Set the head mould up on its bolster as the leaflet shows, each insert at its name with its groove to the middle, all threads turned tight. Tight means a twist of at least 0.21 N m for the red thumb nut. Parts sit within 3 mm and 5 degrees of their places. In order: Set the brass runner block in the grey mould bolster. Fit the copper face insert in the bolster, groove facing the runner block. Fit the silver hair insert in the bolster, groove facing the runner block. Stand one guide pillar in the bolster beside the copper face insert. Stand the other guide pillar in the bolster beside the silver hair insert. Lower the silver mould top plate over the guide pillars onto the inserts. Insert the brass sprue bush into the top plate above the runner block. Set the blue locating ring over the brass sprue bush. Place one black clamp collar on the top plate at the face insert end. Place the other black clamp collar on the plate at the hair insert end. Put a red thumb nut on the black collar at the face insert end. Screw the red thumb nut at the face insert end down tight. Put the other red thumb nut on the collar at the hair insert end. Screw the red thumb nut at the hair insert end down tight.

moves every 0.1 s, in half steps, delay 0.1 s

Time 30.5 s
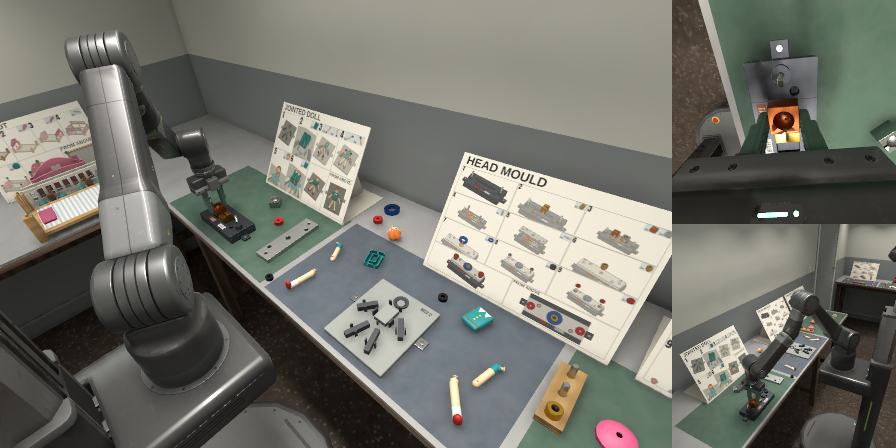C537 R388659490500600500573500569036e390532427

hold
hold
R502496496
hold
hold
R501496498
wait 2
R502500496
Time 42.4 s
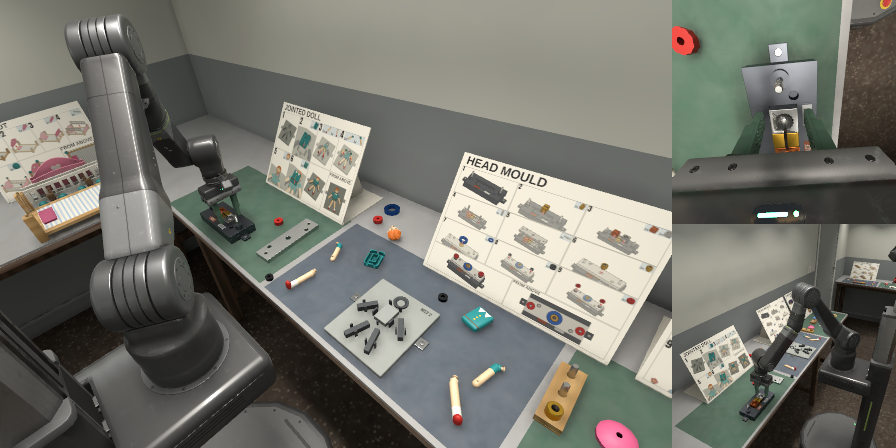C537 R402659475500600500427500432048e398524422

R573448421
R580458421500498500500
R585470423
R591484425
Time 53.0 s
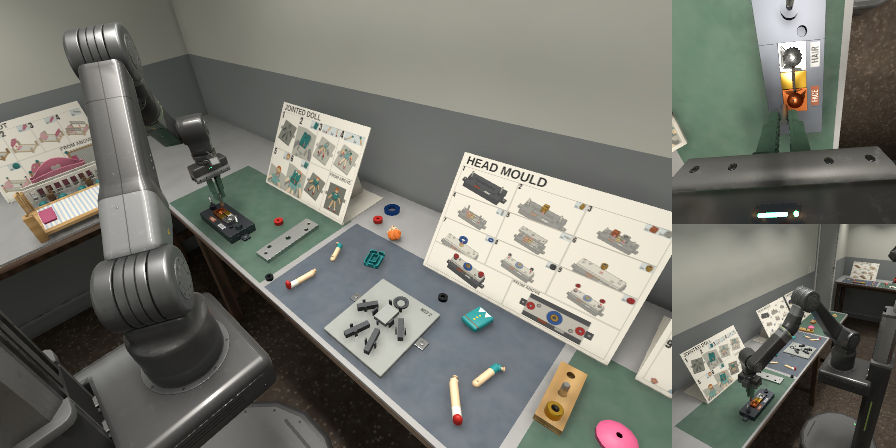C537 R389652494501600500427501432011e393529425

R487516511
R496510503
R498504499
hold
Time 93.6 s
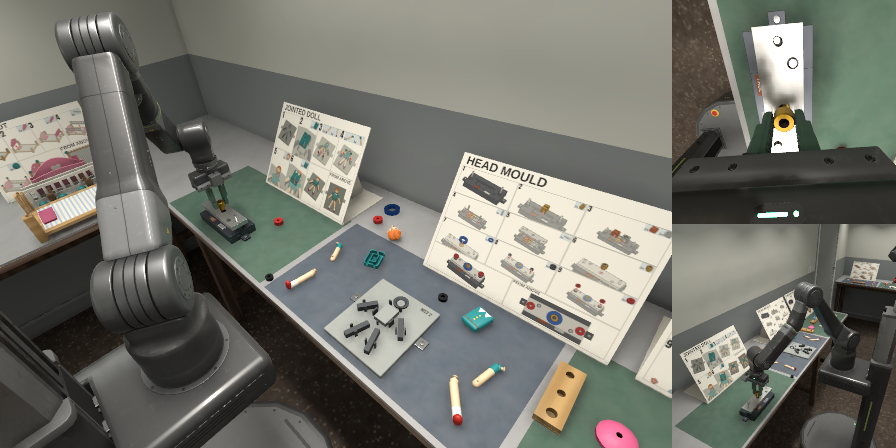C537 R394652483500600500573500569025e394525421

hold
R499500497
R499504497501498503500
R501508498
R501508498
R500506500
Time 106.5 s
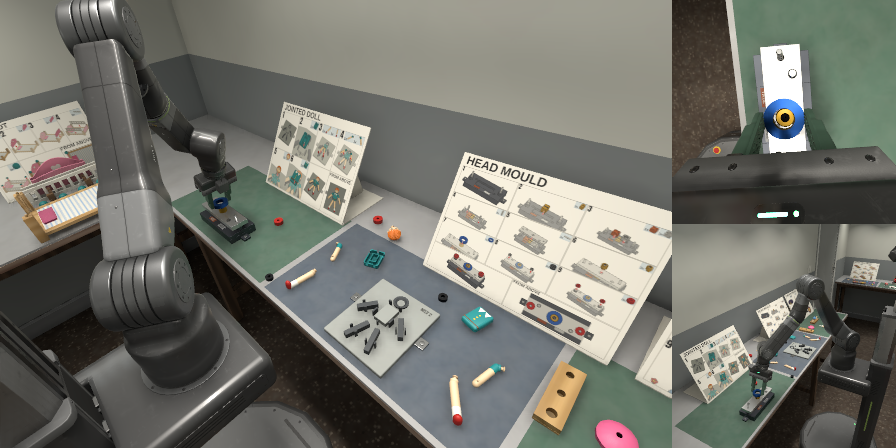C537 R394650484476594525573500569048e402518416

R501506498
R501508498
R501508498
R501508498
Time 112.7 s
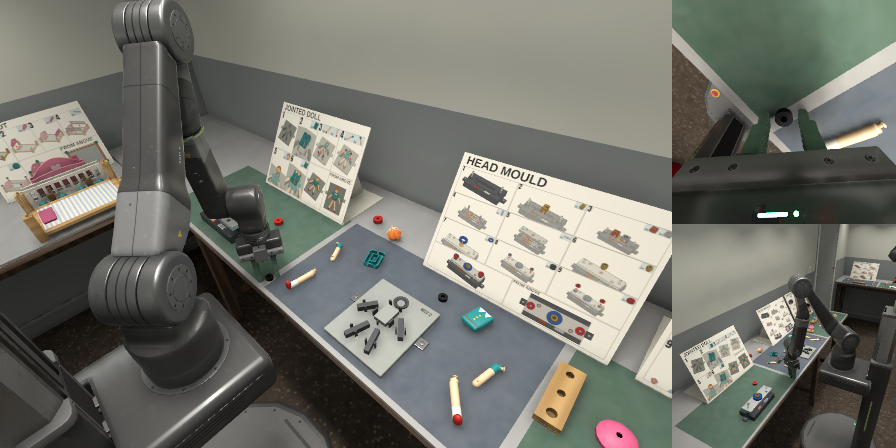C537 R439671418502600491597500523023e421522421

hold
R501500498
hold
hold
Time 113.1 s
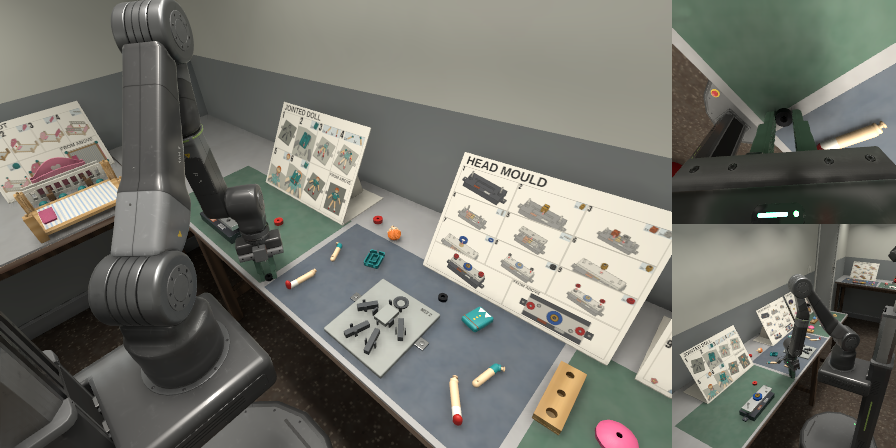C537 R439671418502600491597500523020e421522421

hold
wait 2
R496486503
R491470509
R476446523500496500500
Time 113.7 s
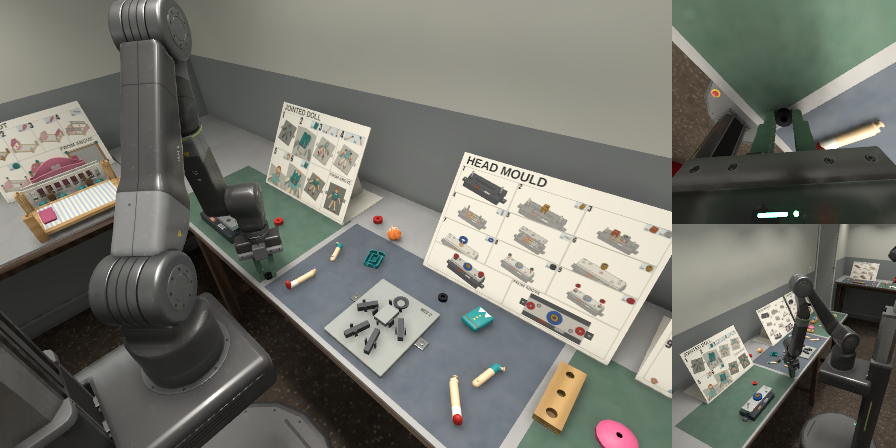C537 R438669419502600491597500523020e421521420

R463430539500494500500
R450428557500494500500
R442436569500494500500
R437458582500492500500
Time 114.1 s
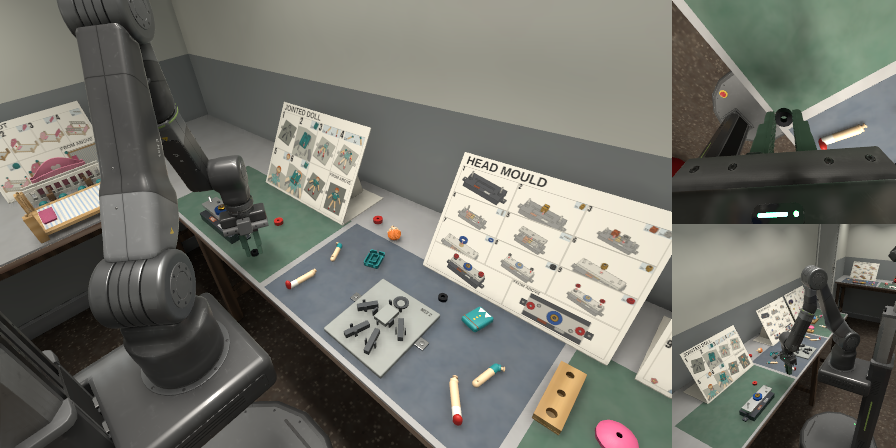C537 R429655430503600491596499527020e413511407

R434478592500490500500
R433492598499490502500
R432496600501490503500
R432500600502490501500
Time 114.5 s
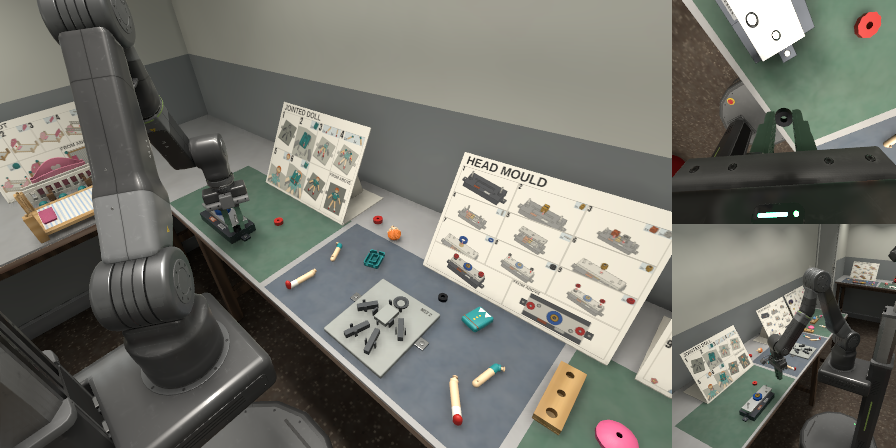C537 R414650450504600491594500534020e405511407

R432498600502492501500
R432496600502492501500
R430494599502490501500
R429492596500490500500
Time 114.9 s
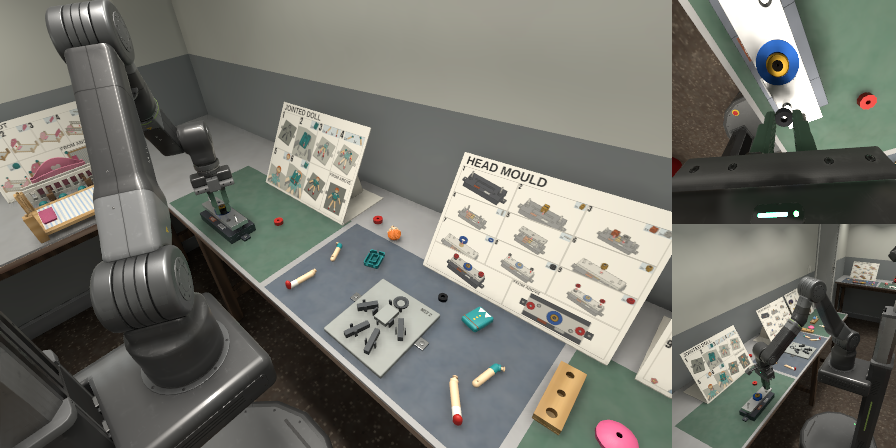C537 R398650473504600492591500541020e397520416

R430490594500492500500
R437492586502494501500
R446498573502494501500
R465504547
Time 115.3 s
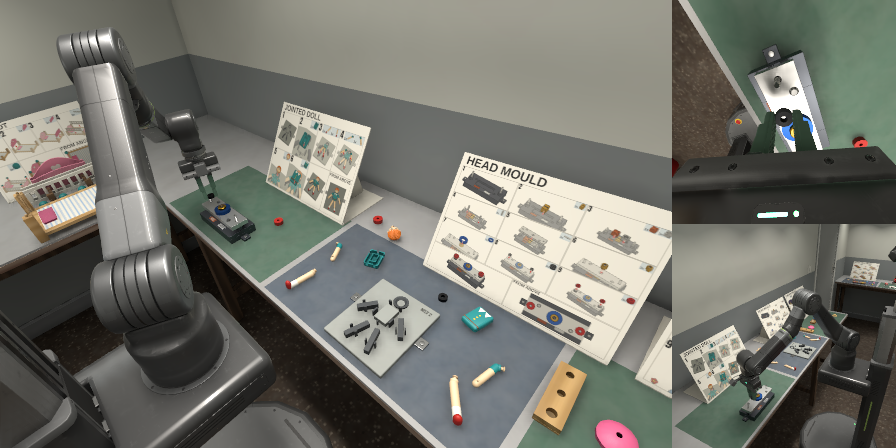C537 R382648495505600491589500547020e387533427

R483508523502498501500
R495504509
R498500504
R500500500
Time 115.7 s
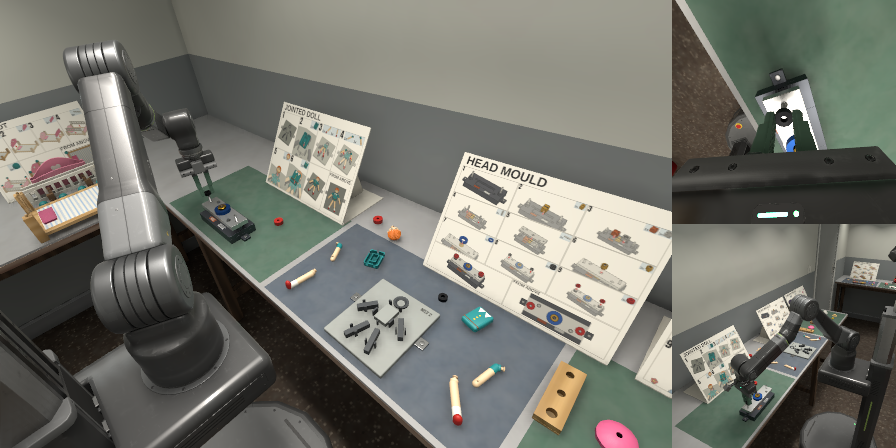C537 R380650499504600492588500547020e386536429

hold
hold
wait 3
R500502496
R500506496
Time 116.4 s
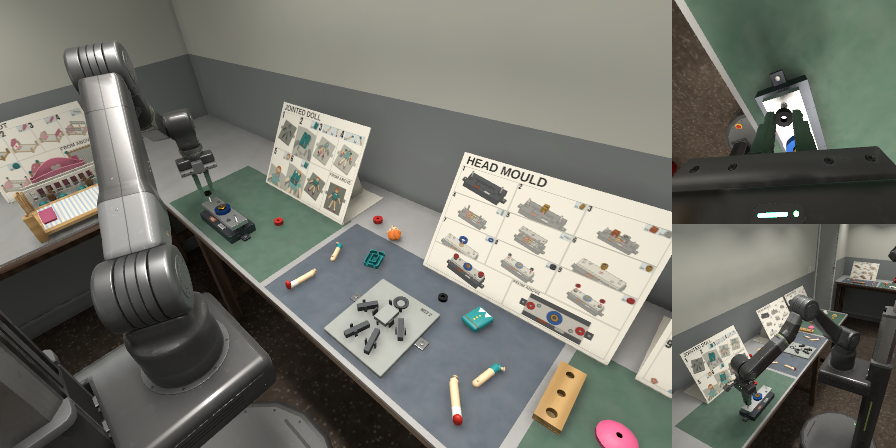C537 R380650499504600492588500547020e386536429

R502508496
R501508498
R501508498
R499508497
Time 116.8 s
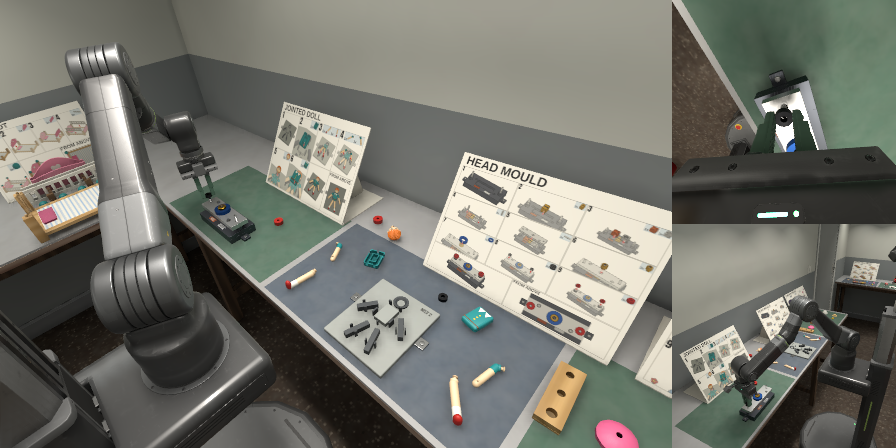C537 R380652499504600492588500547020e386537430

R499508497
R501508498
R501508498
R501508498
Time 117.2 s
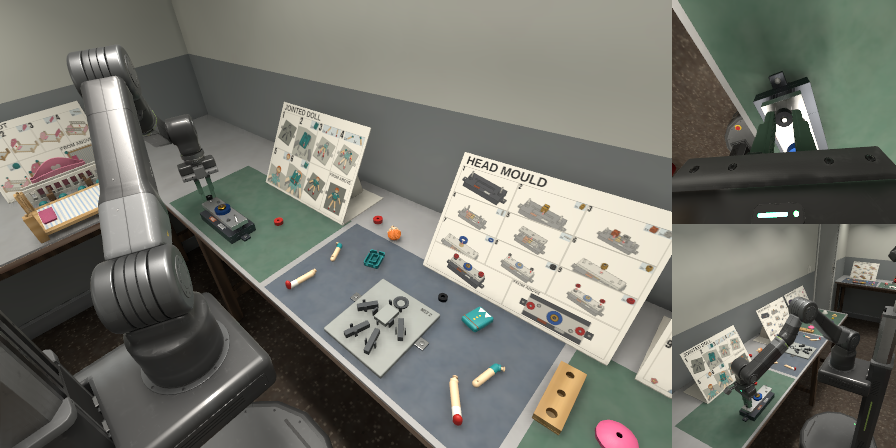C537 R380654499504600492588500547020e385538430

R501508498
R501508498
R501508498
R501508498
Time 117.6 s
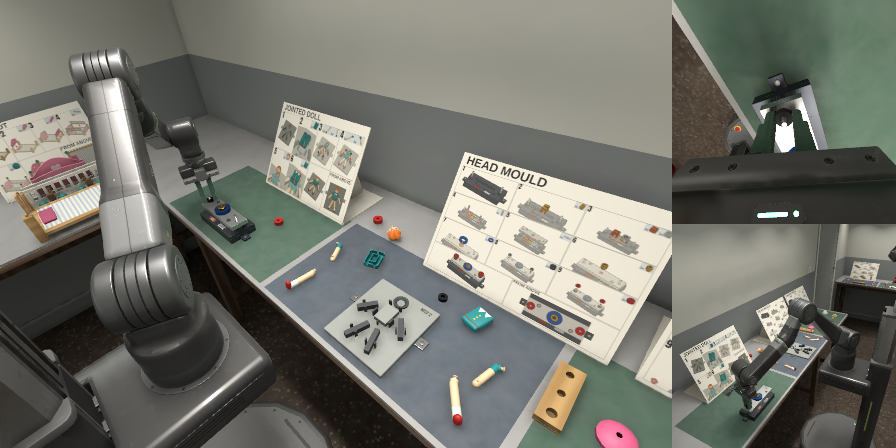C537 R380657499504600492588500547020e385539431

hold
hold
R501498498
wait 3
R501498498500500500512
hold
hold
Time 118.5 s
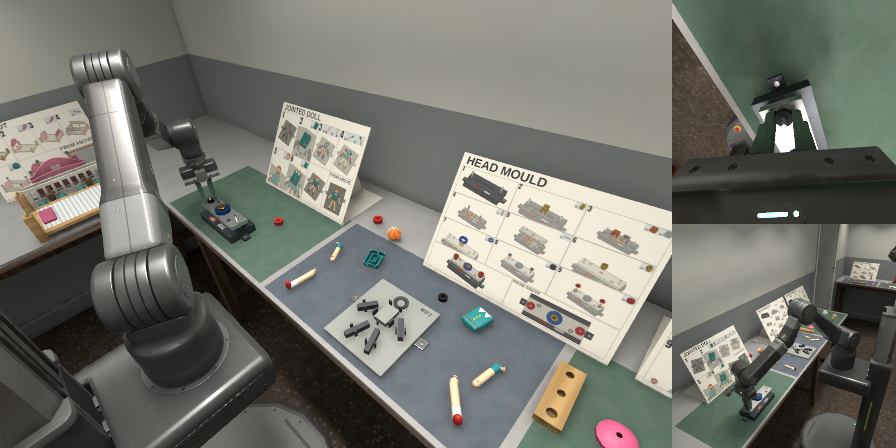C537 R380657499504600492588500547020e385540432

hold
hold
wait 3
R507490492
R516482484500498500512
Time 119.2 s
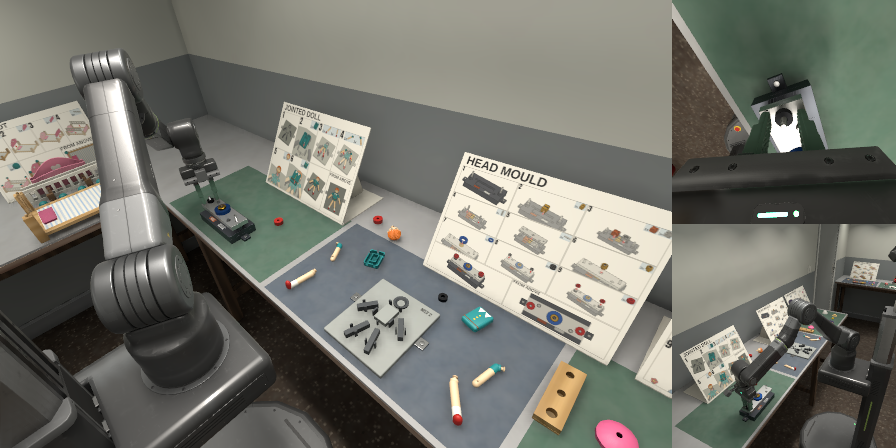C537 R380657499504600492588500547032e385540432

R536474467
R556468451
R576468437502498501500
R588474427
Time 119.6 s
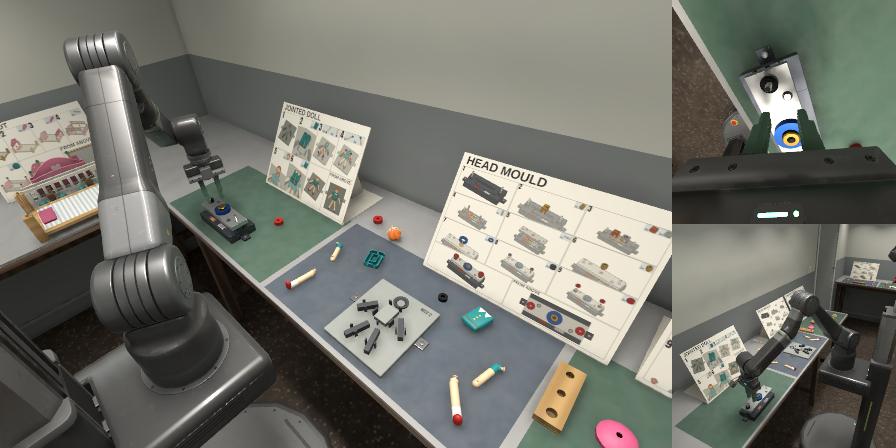C537 R390651491504600492588500548037e390532427

R590476424500498500500
R590476424500498500500
R593478425500496500500
R597484427500496500500
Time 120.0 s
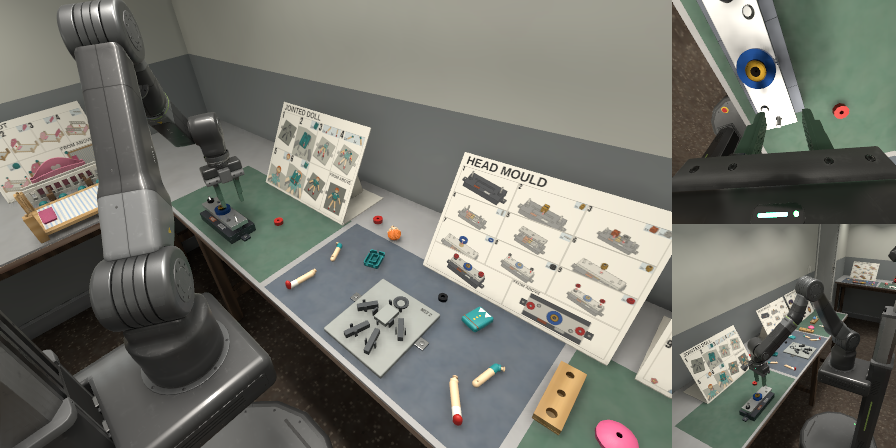C537 R412646472504600493586500550044e404517415

R597494430500496500500
R600504434502494501500
R601508437503492499500
R602508437503492499500
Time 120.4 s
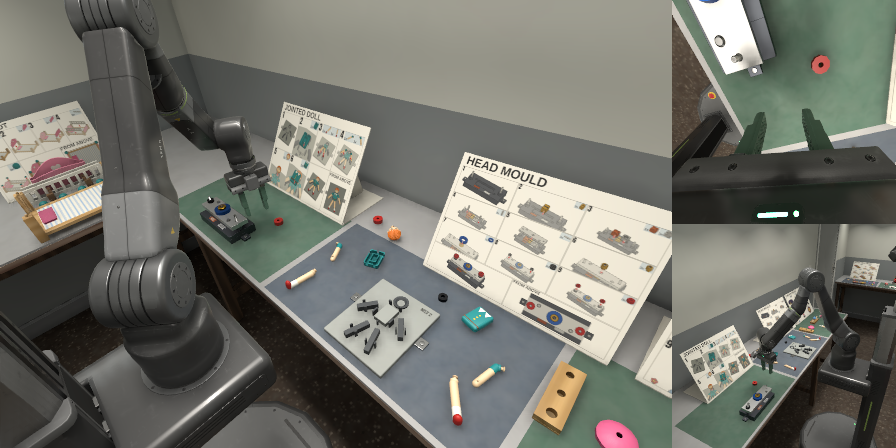C537 R432646459503600495584500554044e413513410

R603510436502492501500
R603510436500492500500
R602510437500492500500
R602510437503492499500
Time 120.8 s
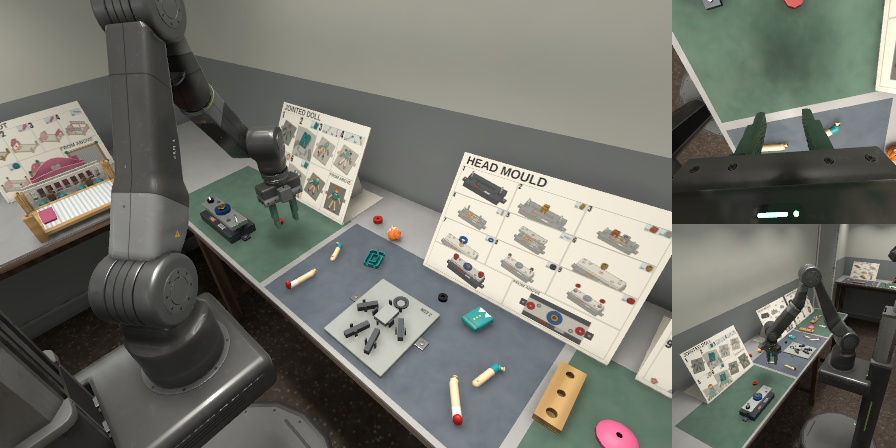C537 R455648445502600496581500559044e426511406

R603510436503492499500
R602510437500492500500
R602512437500492500500
R604512438502492501500
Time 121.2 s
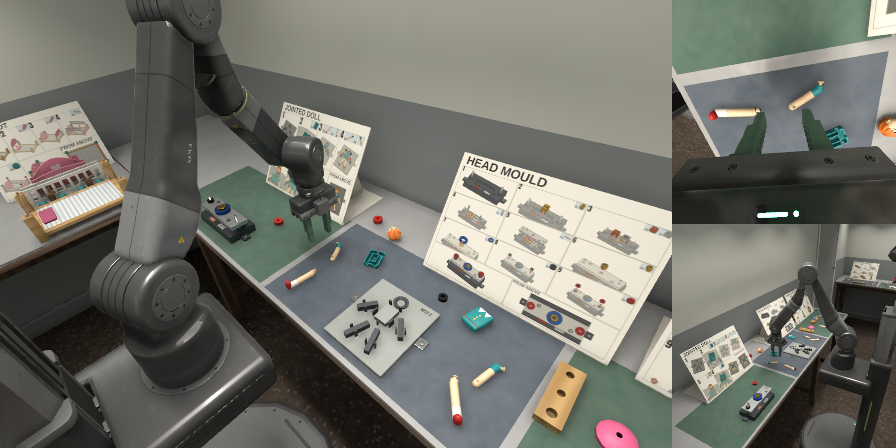C537 R478651432501600498577500564044e441511402

R604510438502494501500
R602510437501494498500
R602510437501494498500
R603508440500496500500
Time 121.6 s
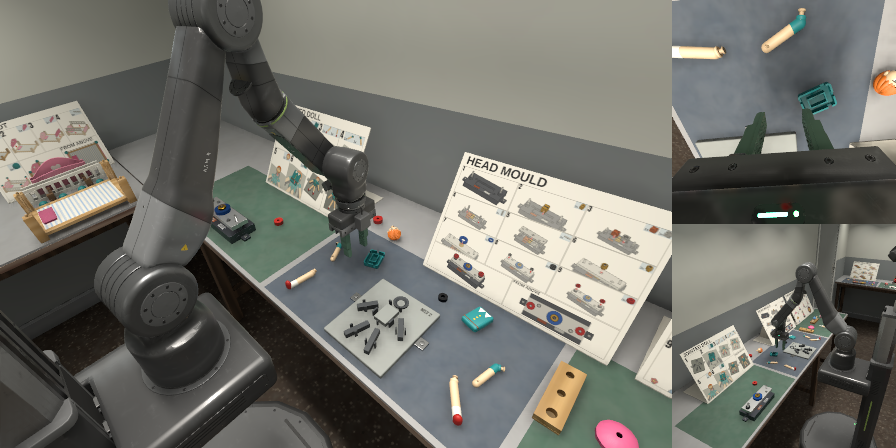C537 R504654416501600499573500568044e461515395

R605508441500498500500
R605508441
R603508440
R601510441
